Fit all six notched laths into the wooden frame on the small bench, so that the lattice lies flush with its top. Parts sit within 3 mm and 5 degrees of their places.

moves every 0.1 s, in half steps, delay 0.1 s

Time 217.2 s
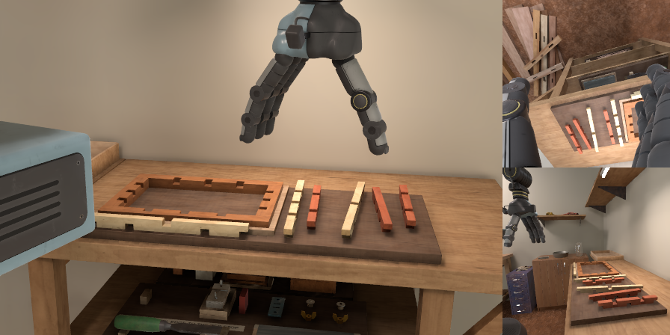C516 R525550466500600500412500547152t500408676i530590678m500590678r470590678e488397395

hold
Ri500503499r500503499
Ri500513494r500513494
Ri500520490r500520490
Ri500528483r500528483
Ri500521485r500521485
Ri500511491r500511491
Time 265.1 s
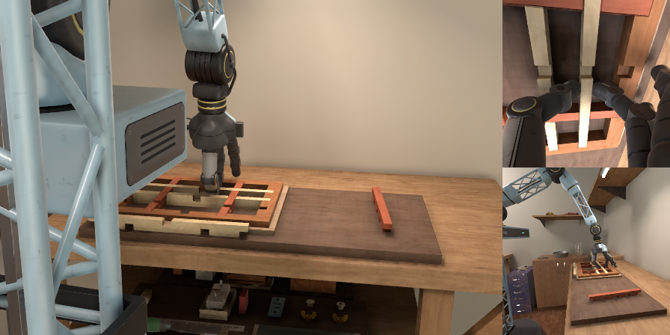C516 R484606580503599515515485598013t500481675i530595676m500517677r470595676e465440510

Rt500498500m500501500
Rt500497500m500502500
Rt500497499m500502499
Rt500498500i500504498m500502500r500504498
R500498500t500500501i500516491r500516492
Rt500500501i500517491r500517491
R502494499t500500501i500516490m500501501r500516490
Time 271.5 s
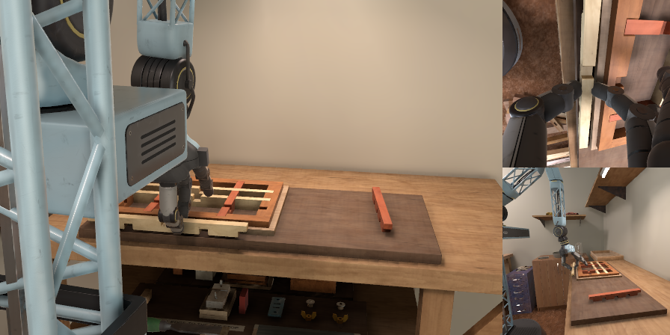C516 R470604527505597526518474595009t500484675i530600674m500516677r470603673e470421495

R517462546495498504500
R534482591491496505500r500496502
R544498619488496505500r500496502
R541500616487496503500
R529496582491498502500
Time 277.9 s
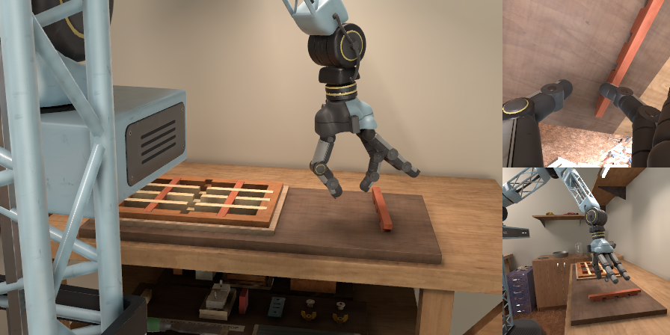C516 R556595550516599503597484515037t500469676i530620662m500529678r470622660e480439505

R570506500499534498500i500503497
R551510499499524498500i500503497
R531514500502514499500i500503497
R514514499502506499500i500503497
hold
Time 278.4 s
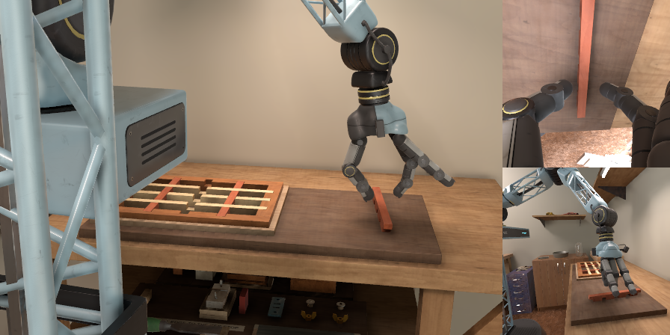C516 R570597550517599499598483492037t500469676i530616664m500529678r470622659e484451510

Ri500505496
Ri500506495
Ri500505496
R500504500t500502500i500506494m500499500r500503497
R498520501t500506500m500495500
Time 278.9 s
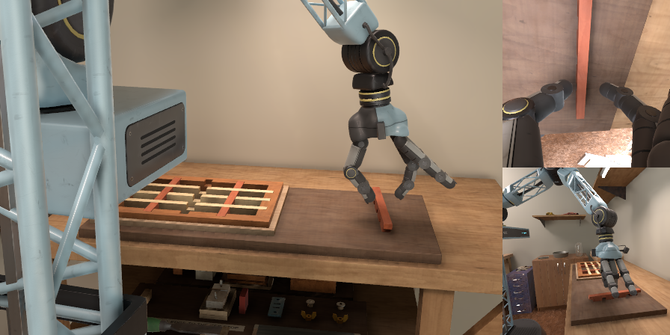C516 R570597550517599499598483492037t500469676i530620661m500529678r470622660e484451511

R498536501500502500500t500509500m500492500
R498542501t500511500m500489500r500503497
R500534500t500512500m500489500
R500520500t500504499m500495499r500503497
R500510500t500512495i500503498m500483493r500501499
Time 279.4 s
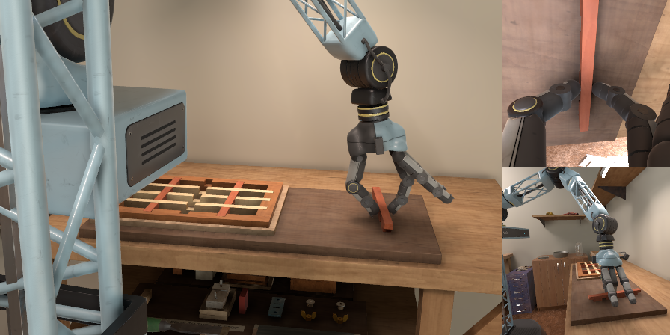C516 R570605550517599498598483491014t500481676i530619662m500518678r470621660e486456512

Rt500520490i500499501m500469484r500498502
R500502500t500525488i500495504m500462479r500494504
Ri500492506r500493505
Ri500492506r500492506
Rt500524488i500493505r500492505
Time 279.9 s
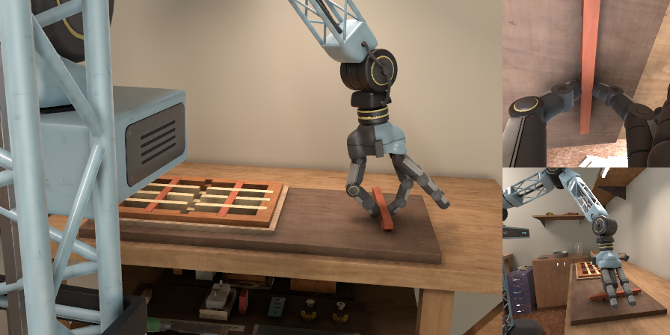C516 R570606550517599499598483491009t500483675i530613667m500516677r470613667e486457512

Ri500493504r500492505
hold
Ri500496503r500493504
Ri500493504
Ri500495503r500495503
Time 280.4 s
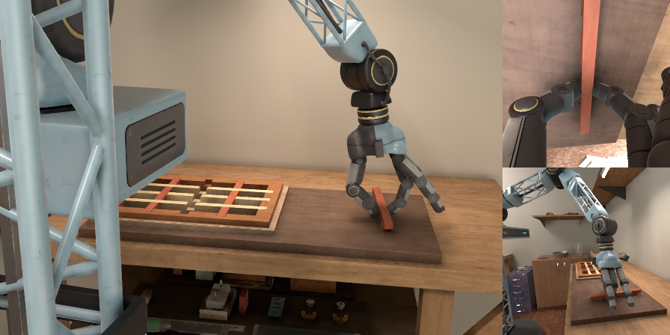C516 R570606550517599499598483491009t500483675i530606672m500516677r470602673e486457512

Ri500502498r500497502
R500496500
R500488500
R500472500i500508495r500501499
R500454500
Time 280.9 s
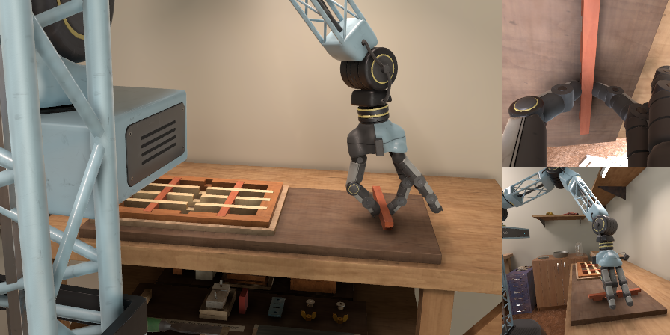C516 R570604550517599499598483491009t500483675i530602674m500516677r470599675e485455512

R493450501
R481460502r500498501
R458478503
R437484508
R412486510500502503500
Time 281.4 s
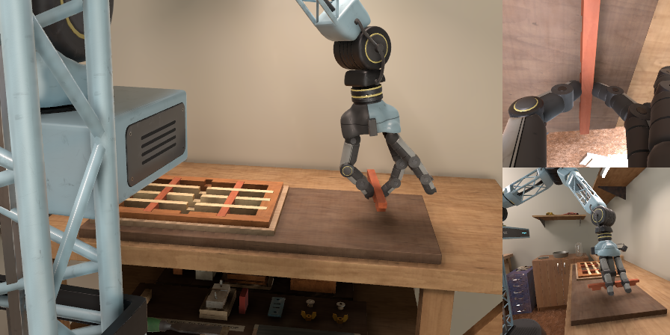C516 R563595551517599499598483491009t500483675i530604673m500516677r470598675e478447510

R395488511
R385492512500502503500
R382494511500502503500
R382494511e415480500
R382496511500502503500
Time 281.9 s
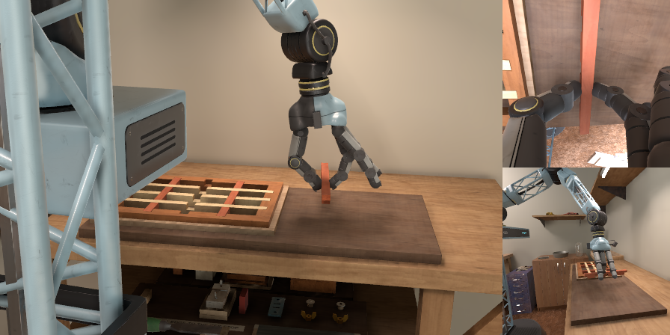C516 R538593554515599499598485489009t500483675i530604673m500516677r470598676e464441510

R382496514500504503500
R385496514
R385500512
R382504511500502503500
R381504513
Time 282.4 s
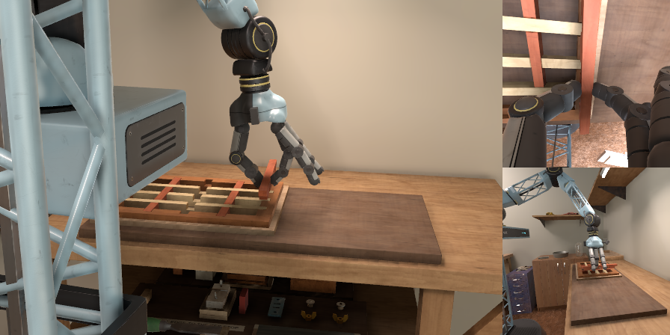C516 R505593558514599499598486487009t500483675i530604673m500516677r470598676e439437509

R384504513500502503500
R391504512501502502500
R404506512501502502500
R424508508
R447512505500500503500
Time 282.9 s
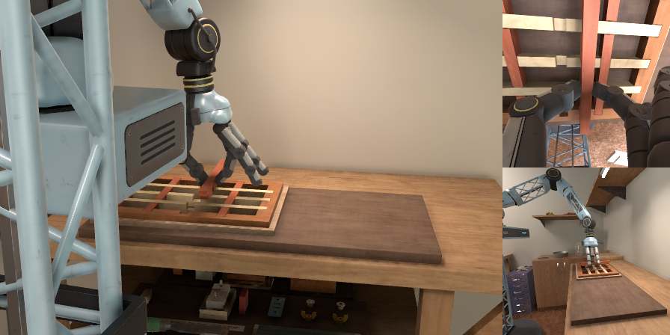C516 R479594561513599499598487485009t500483675i530604673m500516677r470598676e422436506

R468514503
R483518501
R490516500
hold
hold
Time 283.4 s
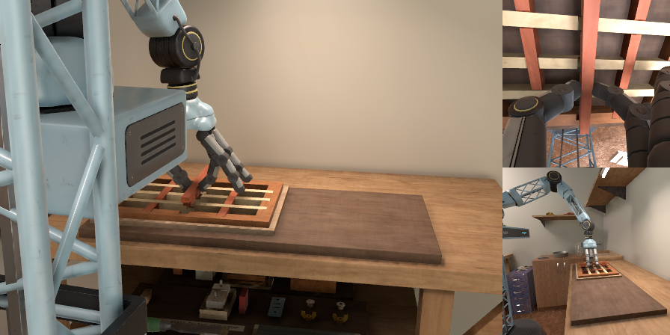C516 R474598561512599499598488485009t500483675i530604673m500516677r470598676e420438507

hold
hold
hold
R500502500499502498500
R499506498497502497500
R494510499495502497500
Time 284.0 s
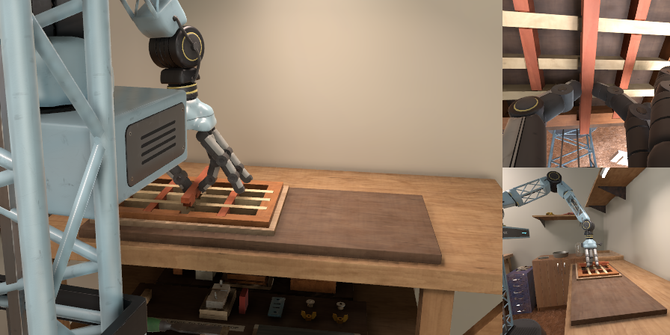C516 R474598561512599499598488484009t500483675i530604673m500516677r470598676e420439507

R494510499495502497500
R500512500
R502512499497500500500
R500512500497500500500e492516506
R500510500e492516506
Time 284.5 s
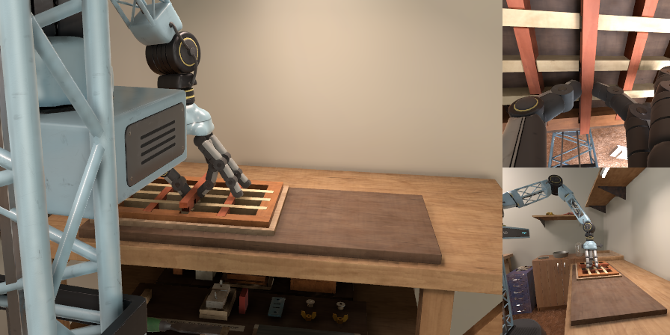C516 R473601561514599495598485484009t500483675i530604673m500515677r470598676e416444509

R500510500e497512505
R503508503e501506504
R502506506503500500500e503502503
R501506504504500499500
R500508500504500499500
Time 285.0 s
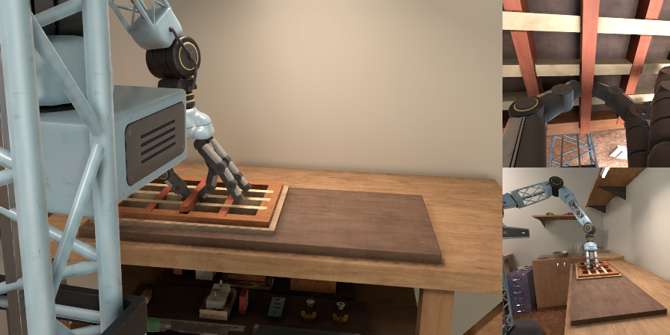C516 R474604562514599496598485484009t500483675i530604673m500515677r470598676e416445510

R500510497504500499500
R499510496
R500510497
R500510497
R500510497
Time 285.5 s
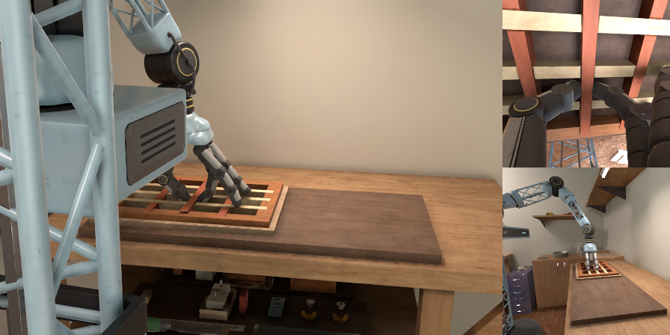C516 R473606561515599498597485483009t500483675i530604673m500515677r470598676e417446510

hold
R502504499501500502500
hold
hold
R500502497500500500500t500516493i500503498m500475488
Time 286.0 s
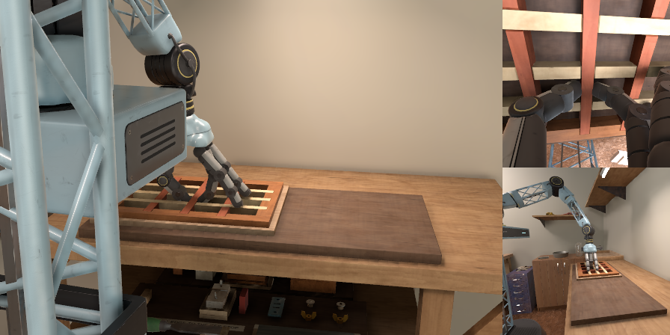C516 R473606561515599498597485483009t500483675i530604673m500516677r470598675e417446510

Rt500504499i500501500m500493498
Rt500499500m500500501
Rm500501500
Rt500499499i500500501
Ri500501500m500500499
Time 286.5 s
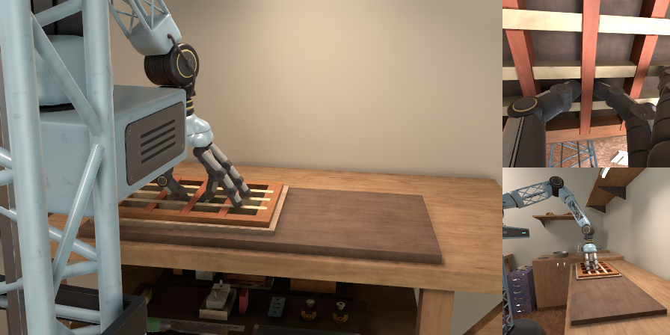C516 R473606561515599498597485483014t500481675i530604673m500518678r470598675e417446510

Rt500497500i500502499m500503500r500504498
Rt500496500
Rr500504498
R501496502t500497500i500503498m500502500r500505497
R500490500t500494501i500509494m500506500r500513492
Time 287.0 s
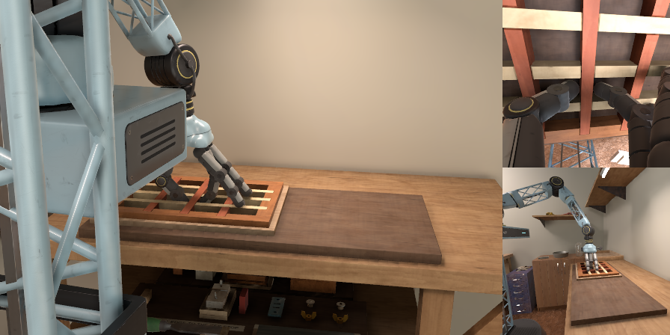C516 R474606561515599498597485483021t500477675i530607671m500521678r470603673e417446510

R500478500t500490501i500507495m500510500r500514490
R500464500t500488501i500512491m500512500r500512491
R500448500t500490500i500508494m500510500r500510492
R500436500t500493500r500509493
R499438493i500505495r500506495
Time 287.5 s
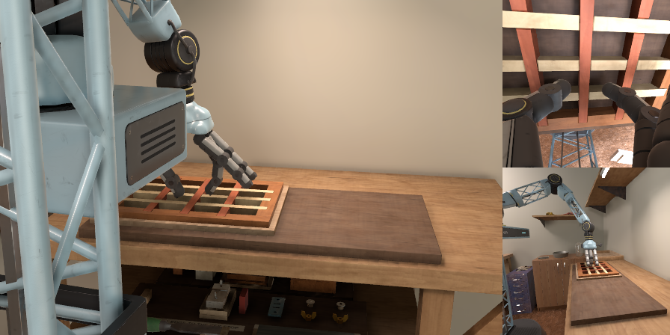C516 R473596561515599499597485483047t500464676i530618663m500535678r470622660e416439506

R496458480i500505495
R494472458
R489470436i500503497r500503497
R487458415i500503497
R485448396
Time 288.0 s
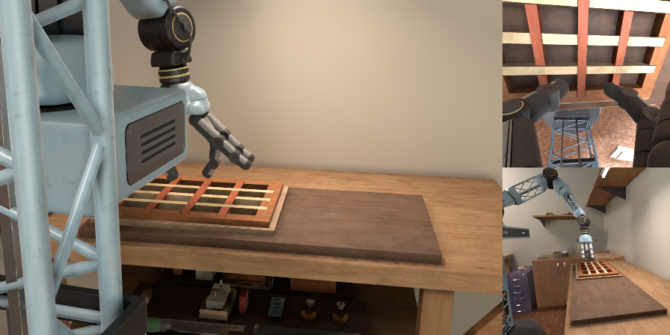C516 R472588552514599499598486483050t500463676i530617664m500535678r470622660e415430500

R484446389i500505496
R483450395
R487460415
R490472441i500505496e486468457
R495484465i500505496e487486475
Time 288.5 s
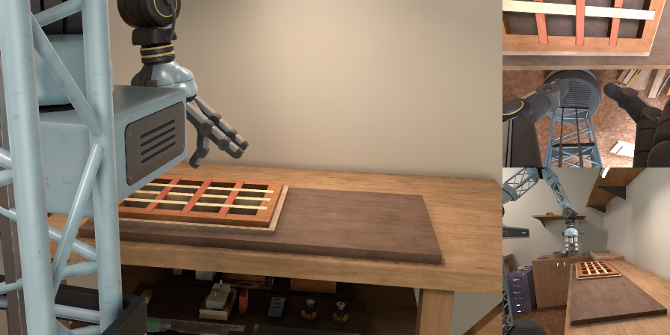C516 R468575526514599499598486483050t500463676i530621660m500536678r470622659e414410481

Re490496490
hold
hold
R500500500i500502498
hold
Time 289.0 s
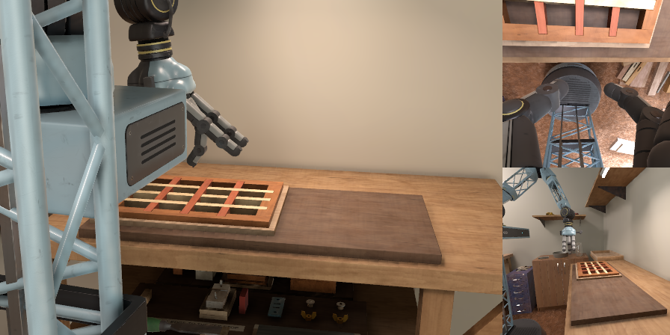C516 R467574524514599498597486483050t500463676i530623659m500536678r470622659e413410479

hold
hold
Ri500503497
hold
hold
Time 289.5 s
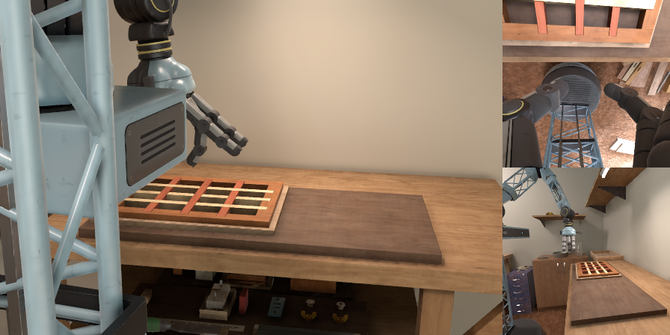C516 R467574524514599498597486483050t500463676i530623659m500536678r470622659e413410479

hold
hold
hold
hold
hold
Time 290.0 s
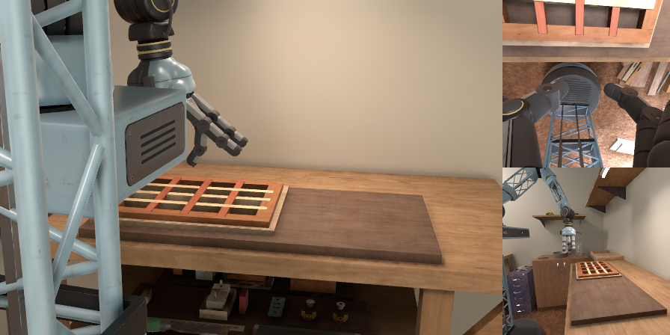C516 R467574524514599498597486483050t500463676i530622659m500536678r470622659e413410479

done
